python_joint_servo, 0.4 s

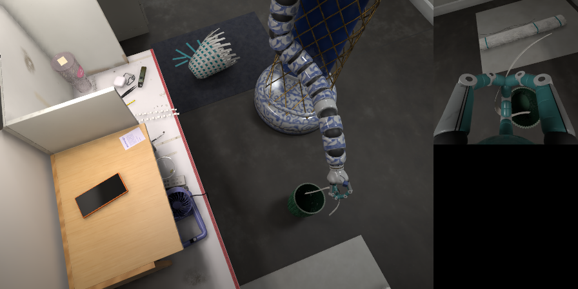R joints -10 8 -29 18 -42 -17 115, 744 372 509, 63 47 -62, 17 -86 -49, 0, tips 0 -8 134, 6 3 133, -5 4 132. Torso joints 243. Camera 1192 -3 1821, -33 -19 -92, -41 91 -4
arm.servo_j([-0.172, 0.136, -0.501, 0.309, -0.725, -0.299, 2.000])
arm.gripper.move(0.000)
arm.move_thumb(0.000, -0.008, 0.134)
arm.move_index(0.006, 0.003, 0.133)
arm.move_middle(-0.005, 0.004, 0.132)
torso.move(0.243)

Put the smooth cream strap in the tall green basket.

arm.servo_j([-0.106, 0.126, -0.472, 0.264, -0.688, -0.266, 2.283])
arm.move_thumb(0.000, -0.003, 0.130)
arm.move_index(0.001, 0.000, 0.129)
arm.move_middle(-0.001, 0.001, 0.129)
